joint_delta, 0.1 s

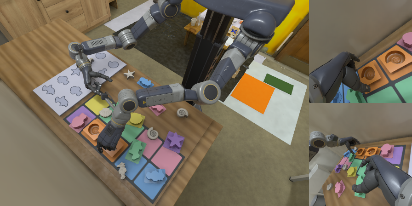R joints 43 50 -35 54 95 -93 4, 549 -216 128, -39 86 -33, 92 34 -19, 44, tips 15 6 125, 15 87 126, 6 43 74, -10 40 66, -21 39 60. L joints -8 75 -61 33 34 -63 41, 718 -17 83, 0 0 -100, -100 0 0, 61, tips 15 4 124, 15 -99 125, 6 -43 74, -10 -40 66, -21 -39 60. Torso joints 592. Base. Camera 812 249 783, -45 -30 -84, -63 78 6

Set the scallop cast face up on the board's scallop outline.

R484525480493479513441499t500500500i500500500m499500500r501500500l500500500 Lt500501500i500500500m500500500r500500500l500500500
